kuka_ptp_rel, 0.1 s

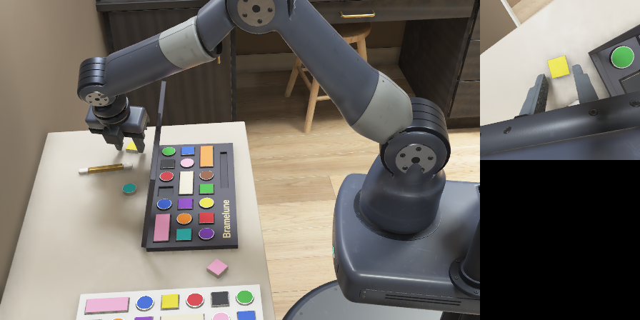R joints 1 52 65 -24 66 103, 611 -95 25, -3 -37 -93, -100 6 0, 37. Torso joints 409. Base. Camera 252 829 781, 10 -76 -64, -99 -13 -1

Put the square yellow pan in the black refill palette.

PTP_REL {A1 0.12, A2 0.17, A3 0.04, A4 -0.05, A5 -0.23, A6 -0.01}
